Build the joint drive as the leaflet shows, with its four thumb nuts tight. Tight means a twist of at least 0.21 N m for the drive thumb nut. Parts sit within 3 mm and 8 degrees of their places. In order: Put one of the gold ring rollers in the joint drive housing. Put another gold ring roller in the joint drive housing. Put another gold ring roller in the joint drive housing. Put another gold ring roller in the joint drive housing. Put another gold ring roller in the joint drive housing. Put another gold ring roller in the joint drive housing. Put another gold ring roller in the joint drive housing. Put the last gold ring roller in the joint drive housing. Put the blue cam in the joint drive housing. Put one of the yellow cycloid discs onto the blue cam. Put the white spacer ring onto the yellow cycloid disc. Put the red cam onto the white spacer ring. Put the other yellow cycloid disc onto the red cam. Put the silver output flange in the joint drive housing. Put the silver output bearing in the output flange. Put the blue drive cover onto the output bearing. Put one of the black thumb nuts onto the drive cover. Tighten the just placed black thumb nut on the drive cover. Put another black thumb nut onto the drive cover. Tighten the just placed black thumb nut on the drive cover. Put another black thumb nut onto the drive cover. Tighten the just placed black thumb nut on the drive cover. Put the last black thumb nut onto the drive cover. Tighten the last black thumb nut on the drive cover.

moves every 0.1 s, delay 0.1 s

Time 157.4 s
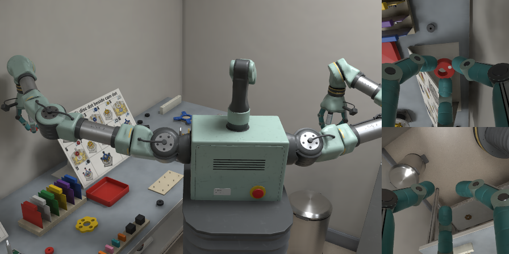C528 R633684594501600500400501501030t500477647i520511646m480512646e677645543 L354680592500600500401500511022t500518646i517490646m483490646e391648538

L563491529500486500500e501495505
L565497530500487500500e502496509
L565498531500487499500
L565499531500487499500
L566499531500487499500i496503499m505502499
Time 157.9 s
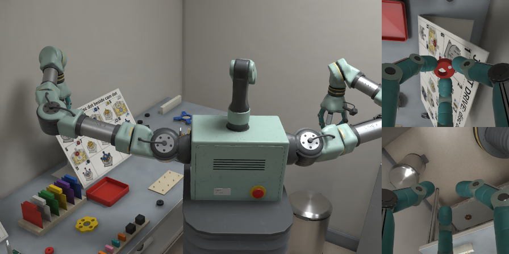C528 R633684594501600500400501501030t500477647i520511646m480512646e677645543 L379677604500600499400499492022t500518646i517490646m483490646e392645540

L566499532501487499500
L566499531501487499500
L565498532501487499500
L565498531500487499500
L565498532500487499500
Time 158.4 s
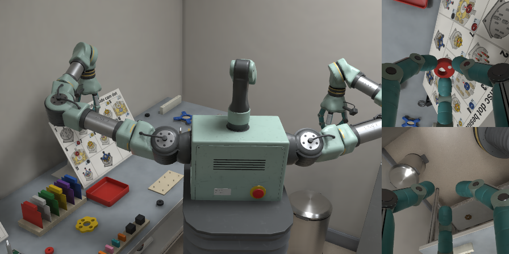C528 R633684594501600500400501501030t500477647i520511646m480512646e677645543 L405677617500600500403500474022t500518646i518490646m484490647e395643550

L565499531500486499500
L565499532501487500500
L565499531501487500500
L564499531501487500500
L564499531500487499500
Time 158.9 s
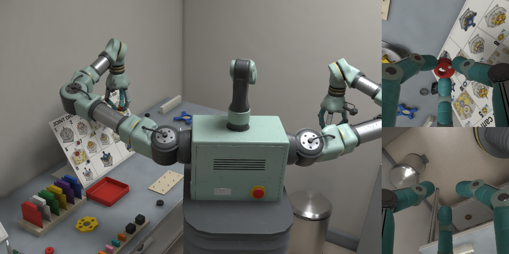C528 R633684594500600500400500501030t500477647i520511646m480512646e677645543 L431677630500600500410499457022t500518646i518490646m484490647e403641567

L564499531500487499500
L564498532500487499500
L565498532501487500500
L564499531501487500500
L563499530501487500500
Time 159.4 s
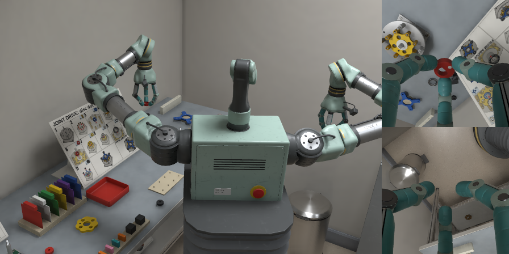C528 R633684594500600500400500501030t500477647i520511646m480512646e677645543 L457677642500600499419500441022t500518646i518490646m484490647e417640585

L561500529500487499500i494502498m504503498
L554505526500487499500
L545514522500488500500
L534532516501491500500
L525549512
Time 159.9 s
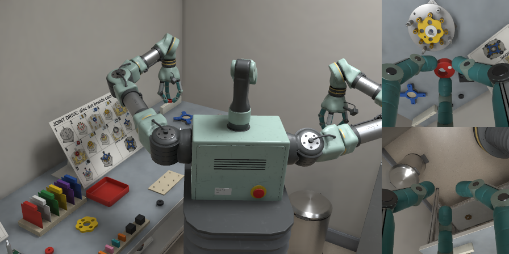C528 R634684594500600500400500501030t500477647i520511646m480512646e677645543 L481681654500600499432499427022t500518646i517490646m483490647e438642602

L516562507
L510567505
L506566502
L503561500
L501548499
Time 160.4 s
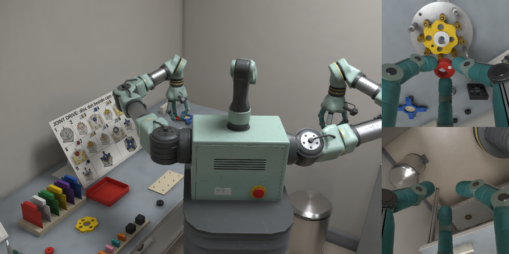C528 R633684594500600500400500501030t500477647i520511646m480512646e677645543 L486704657500600499433500426022t500518646i517490646m483490647e440656605

L500534498
L499518499
hold
L499501499
hold
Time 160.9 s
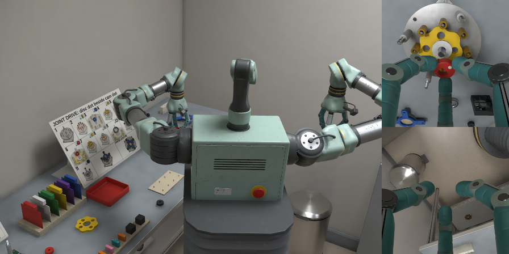C528 R633684594500600500400500501030t500477647i520511646m480512646e677645542 L486715656500600500433500426022t500518646i517490646m483490647e439666604

Li496503498m506503497
hold
hold
hold
L498500498
L497500498
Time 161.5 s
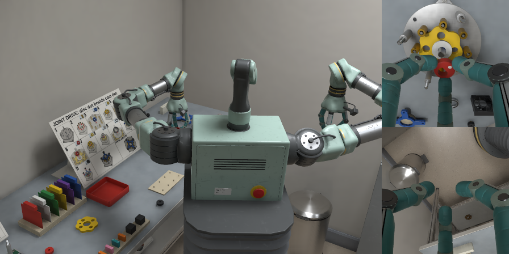C528 R633684594500600500400500501030t500477647i520511646m480512646e677645543 L486715656500600500433500426022t500518646i517491646m484490646e439666604

hold
hold
hold
L502502500500501500500
L504506500
L505514500500502500500
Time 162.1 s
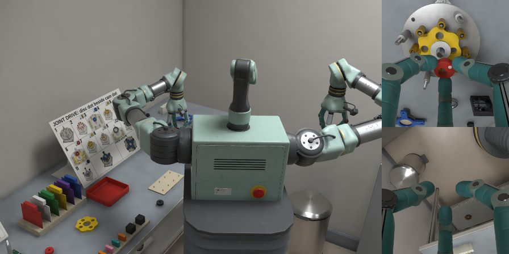C528 R633684594500600500400500501030t500477647i520511646m480512646e677645543 L486716656500600500433500426022t500518646i517491646m484490646e439666604

L503520500
L501520500i494502498m504503498
L500517499
L500510499
hold
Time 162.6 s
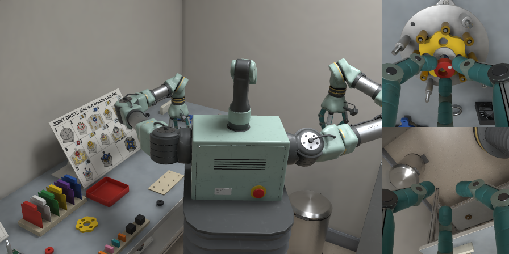C528 R633684594500600500400500501030t500477647i520511646m480512646e677645543 L487723657500600499431500427022t500518646i517490646m483490646e440671604

hold
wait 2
L498500498
L498501498500499500500
L498502498
L498503498
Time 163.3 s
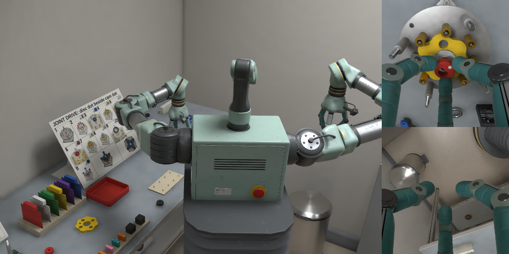C528 R633684594500600500400500501030t500477647i520511646m480512646e677645543 L487724657500600500431500427022t500518646i517490646m483490646e440672604

L498504499
L499504499
L499504499
L499504499
L499505499
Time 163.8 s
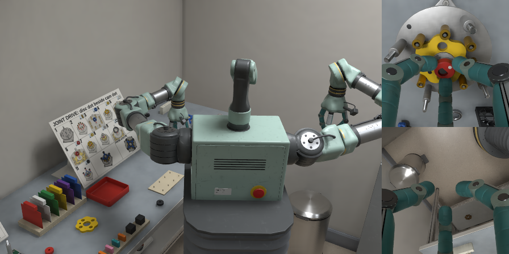C528 R633684594500600500400500501030t500477647i520511646m480512646e677645543 L487726657500600500432500427022t500518646i517490646m483490646e440673604

L499505499
hold
hold
hold
hold
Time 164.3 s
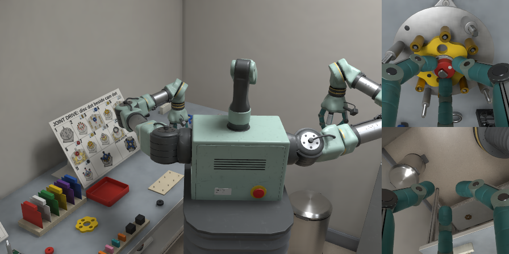C528 R633684594500600500400500501030t500477647i520511646m480512646e677645543 L487728657500600500432500427022t500518646i517490646m483490646e440674604

Lt500498500i498501499m503501499
Lt500501500i499500500m501500500
Lt500502500i501499500m499499500
Lt500503500i502499500m497499500
Lt500503500i503498500m497498500
hold
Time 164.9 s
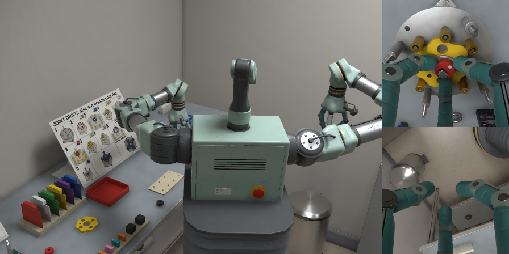C528 R633684594500600500400500501030t500477647i520511646m480512646e677645543 L487728657500600500432500427025t500520647i518489647m482490646e440674604

Lt500502500m499499500
Li501500500
Lt500501500
hold
L499496499
L499491499
L499487499
L499485498
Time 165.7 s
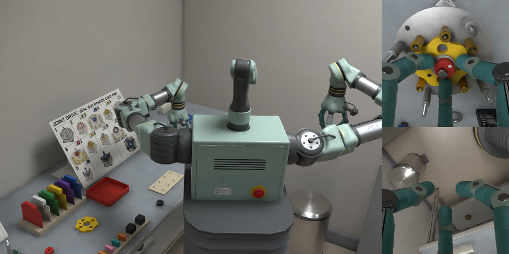C528 R633684594500600500400500501030t500477647i520511646m480512646e677645543 L487728657500600500432500427031t500523647i520488647m480488646e440674604

L499480498
L499473496
L499467487
L500467471
L500470454
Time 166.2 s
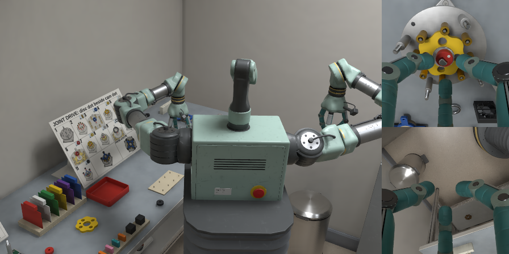C528 R634684594500600500400500501030t500477647i520511646m480512646e677645543 L487718655500600500432500427031t500523647i520488647m480488646e438667603

L500475441
L499478435500500500500
L499480432
L499481431
L500482431
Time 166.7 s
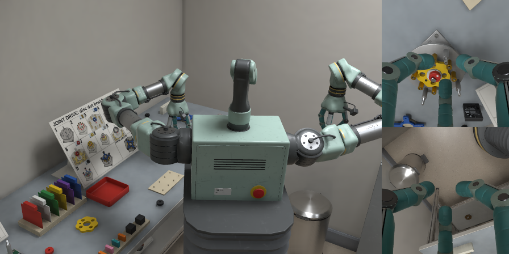C528 R633684594500600500400500501030t500477647i520511646m480512646e677645542 L487709635500600501432500427031t500523647i520488647m480488646e428665598

L500483433
L500484437
L500486447
L499489460
L499493474
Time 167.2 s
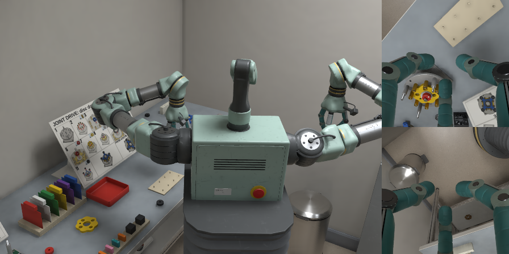C528 R633684594500600500400500501030t500477647i520511646m480512646e677645543 L487702608500600501432500427031t500523647i520488647m480488646e421664592

hold
hold
L499499497500500500500
hold
hold
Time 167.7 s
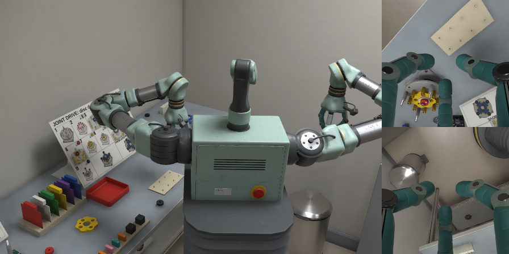C528 R633684594500600500400500501030t500477647i520511646m480512646e677645543 L487701603500600500432500427031t500523647i520488647m480488646e421664592

L500499499
B502497505
B505493513
L500499500 B509488524
B513483534
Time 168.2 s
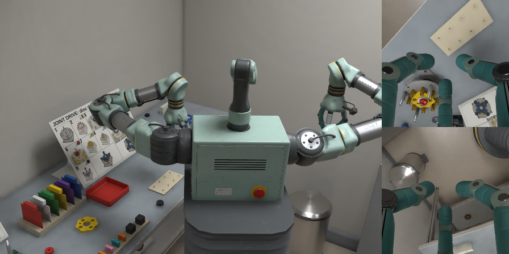C528 R633683596501600500400501500030t500477647i520511646m480512646e677645545 L486701602500600500433500426031t500523647i520488647m480488646e421664591

B517477544
B521472553
B525468561
B528465568
B530463575
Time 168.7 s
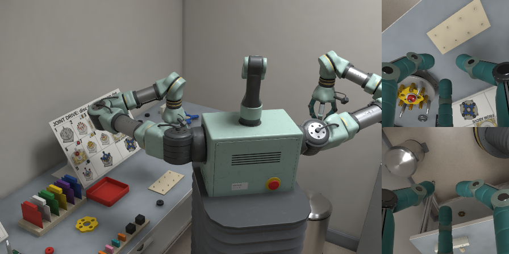C528 R630684619500600500401500484030t500477647i520511646m480512646e682645577 L484701603500600500446500416031t500523647i520488647m480488646e421664582

B533460580
B535458584
B536456587
B536456589
B537456589
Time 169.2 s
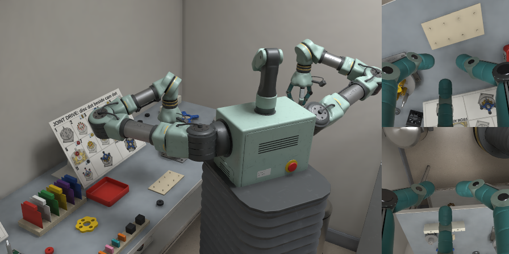C528 R616684659500600500410500457030t500477647i520511646m480512646e677645632 L480701604500600500471500404031t500523647i520488647m480488646e425664565

B537456588
B536457586
B533459583
B531461578
B529464572
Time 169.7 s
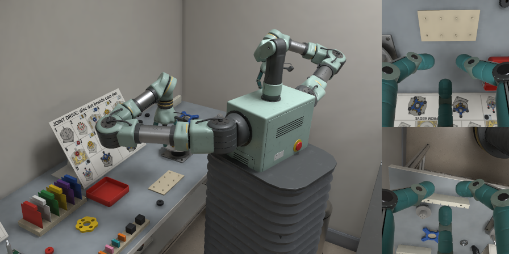C528 R589684696500600500426500432030t500477647i520511646m480512646e655645688 L476701603500600500500500400031t500523647i520488647m480488646e435664549

B527467565
B523471557
B519475548
B515480539
B512485530
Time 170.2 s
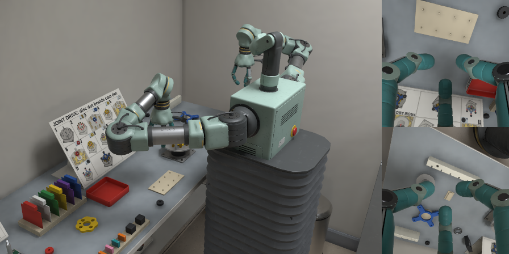C528 R563684717500600500443500418030t500477647i520511646m480512646e630645723 L473701601500600500522500402031t500523647i520488647m480488646e445664540

B507490520
hold
hold
hold
L496499494t500501500i501499500m499499500 B500500501
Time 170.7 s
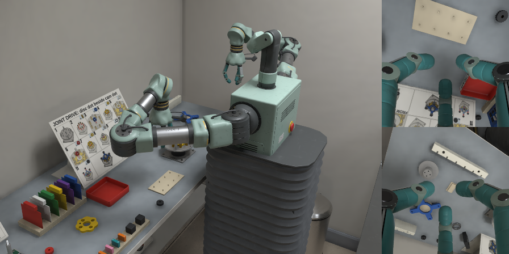C528 R555684721500600500448500415030t500477647i520511646m480512646e622645732 L472701600500600500528500404031t500523647i520488647m480488646e448664537

L489500490t500504500i503498500m497498500
L477500479m496498500
L467499467t500503500i503498500
L457499456t500505500i505497500m495497500
L452499450t500504500i503498500m497498500
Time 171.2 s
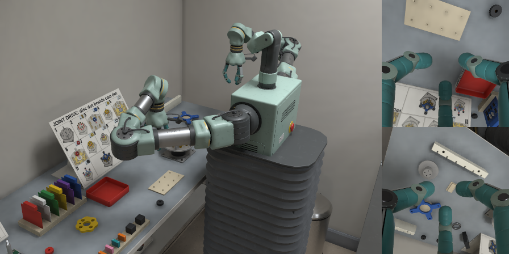C528 R555684721500600500448500415030t500477647i520511646m480512646e621645732 L466701595500600500528500404038t500527647i523487647m477486646e449663530

L448499448t500507500i506497500m494497500
L447499448500500500500t500503500i503499500m497498500
L447499448t500507500i507496500m493496500
L448499448t500503500i503498500m497498500
L448499448t500508500i507496500m493496500
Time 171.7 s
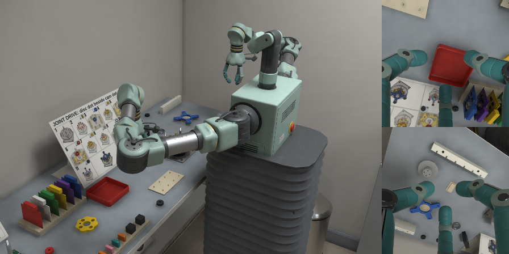C528 R555684721500600500448500415030t500477647i520511646m480512646e621645732 L444701573501600500528500404055t500535647i531483647m469482647e460660505

L448499448t500503500i503498500m498499500
L448499448t500509500i508495500m492496500
L448500449t500503500i503498500m497498500
L449505450t500510500i509495500m491494500
L452514453t500503500i503499500m497498500
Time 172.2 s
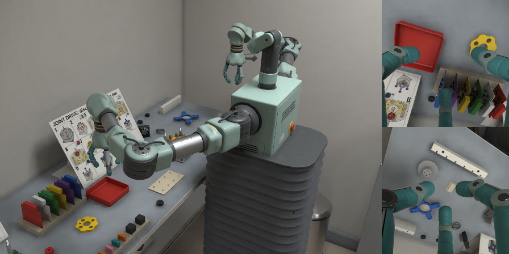C528 R555684721500600500448500415030t500477647i520511646m480512646e621645732 L424702555501600501528500404071t500544647i537478647m463479647e464659499

L460531460t500509500i508495500m492495500
L470546469t500503500i503498500m497498500
L481557480t500507500i507496500m493496500
L489558488t500503500i503498500m496498500
L495548494t500505500i504498500m496498500
